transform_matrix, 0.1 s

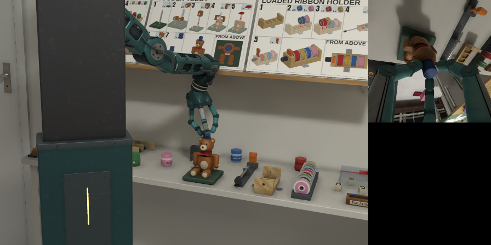R 285 -473 174, -21 -21 -95, -69 -65 30, 32, tips 0 -25 152, 21 12 153, -21 12 152. Base. Camera -1352 99 641, 93 -28 -24, -28 -96 2
matrix: 0.687 -0.694 -0.215 0.285 -0.726 -0.654 -0.211 -0.473 0.006 0.301 -0.954 0.174; gripper: 0.032; thumb: 0.000 -0.025 0.152; index: 0.021 0.012 0.153; middle: -0.021 0.012 0.152
base: 0.000 0.000 0.000

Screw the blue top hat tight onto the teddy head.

matrix: 0.947 -0.307 -0.093 0.285 -0.321 -0.904 -0.282 -0.473 0.002 0.297 -0.955 0.174; gripper: 0.033; thumb: 0.000 -0.024 0.152; index: 0.021 0.012 0.152
